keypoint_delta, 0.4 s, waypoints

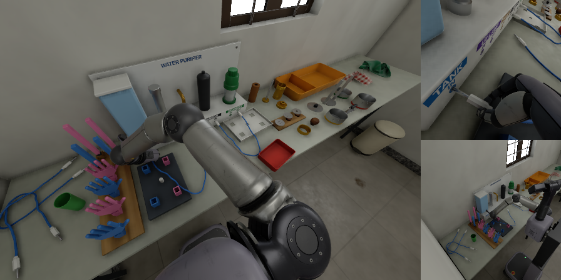R -283 582 337, -40 88 26, 87 28 40, 4, tips 13 28 104, 13 51 105, 6 38 53, -9 36 47. Base. Head -29 53. Camera 624, 0 80 60, 100 0 0

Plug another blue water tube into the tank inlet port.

R497500506505500502497498498t502510497i501491497m500500500r500500500 B500500500 E499500
